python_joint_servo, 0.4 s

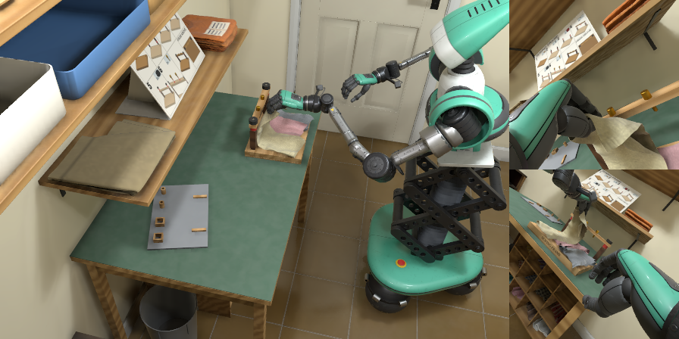R joints -54 72 34 136 -7 -4 69, 434 -226 94, 49 31 -81, 70 42 58, 29, tips 15 25 124, 21 69 125, 4 69 125, -12 69 121, -27 71 110. L joints 57 17 -51 88 -27 -59 71, 722 64 187, 74 4 -67, -66 -13 -74, 0, tips 13 -37 125, 17 -50 125, 4 -49 127, -12 -47 121, -27 -49 109. Torso joints 197. Base. Camera 388 1593 1286, 19 -71 -67, -97 -26 0
right.servo_j([-0.945, 1.254, 0.585, 2.367, -0.114, -0.069, 1.198])
right.gripper.move(0.029)
right.move_thumb(0.015, 0.025, 0.124)
right.move_index(0.021, 0.069, 0.125)
right.move_middle(0.004, 0.069, 0.125)
right.move_ring(-0.012, 0.069, 0.121)
right.move_little(-0.027, 0.071, 0.110)
left.servo_j([0.994, 0.303, -0.885, 1.543, -0.478, -1.037, 1.244])
left.gripper.move(0.000)
left.move_thumb(0.013, -0.037, 0.125)
left.move_index(0.017, -0.050, 0.125)
left.move_middle(0.004, -0.049, 0.127)
left.move_ring(-0.012, -0.047, 0.121)
left.move_little(-0.027, -0.049, 0.109)
torso.move(0.197)
base.move(0.000, 0.000, 0.000)

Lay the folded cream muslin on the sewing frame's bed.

right.move_thumb(0.015, 0.024, 0.125)
left.servo_j([0.902, 0.328, -0.880, 1.575, -0.591, -0.947, 1.393])
left.move_thumb(0.017, -0.062, 0.116)
left.move_index(0.019, -0.036, 0.120)
left.move_middle(0.004, -0.041, 0.123)
